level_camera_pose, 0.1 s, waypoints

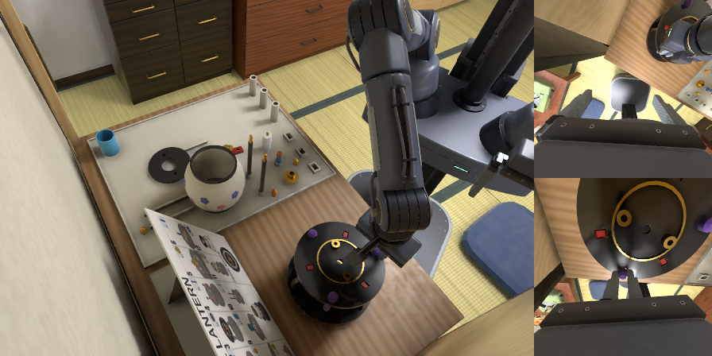R 281 718 339, 16 98 14, -68 0 74, 14. L 445 523 333, 0 100 0, -83 0 55, 110. Base. Camera 861, 5 81 58, 100 -7 0
R570680335516598514432500574014 L611631333500600500417500555110 B500500500

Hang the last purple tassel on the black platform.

R570680335515598514432500574013
